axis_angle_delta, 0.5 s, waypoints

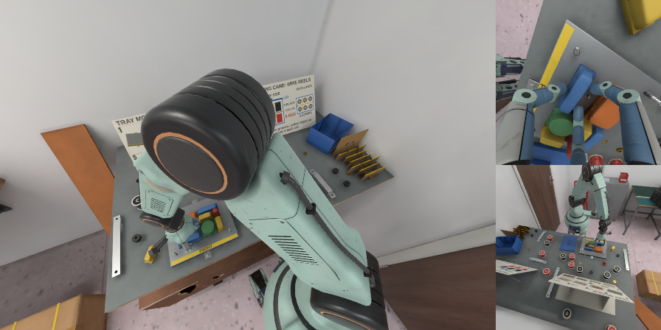R 288 309 867, 0 1 -100, 100 -2 0, 41, tips 0 -29 146, 24 14 146, -25 14 146. Base. Head -25 52. Camera 41 178 1521, 56 -26 -79, -42 -91 0

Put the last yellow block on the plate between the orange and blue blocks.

position: 0.8 2.9 5.2; rotation: -0.05 0.02 -1.00 7.9; gripper: 1.8; thumb: 0.0 1.3 -0.2; index: -1.2 -0.7 -0.3; middle: 1.2 -0.8 -0.3
base: 0.0 0.0 0.0
head: 0.0 -0.1
